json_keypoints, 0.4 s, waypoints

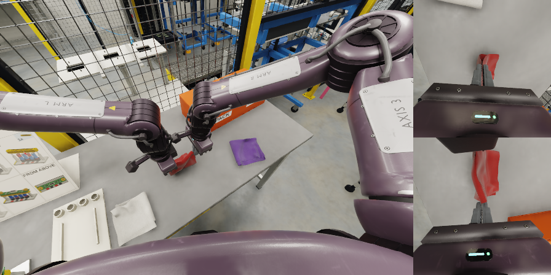R 463 4 97, 5 15 -99, 88 47 12, 2. L 407 112 96, 12 1 -99, 88 47 12, 4. Base. Head -6 53. Camera 130 -6 627, 60 -6 -80, -10 -100 0
{"right": {"points": [456.4, -13.7, 215.8, 453.1, -0.9, 96.0, 472.6, 9.5, 98.7]}, "left": {"points": [392.4, 110.1, 215.5, 417.6, 117.0, 97.8, 397.0, 106.0, 95.1]}, "base": [0.0, 0.0, 0.000], "head": [-0.099, 0.919]}

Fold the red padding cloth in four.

{"right": {"points": [431.1, -27.3, 193.7, 431.9, -12.5, 74.2, 449.4, -3.3, 77.1]}, "left": {"points": [366.9, 96.5, 193.6, 393.6, 103.9, 76.4, 376.2, 94.6, 73.5]}, "base": [0.1, -0.2, 0.000]}
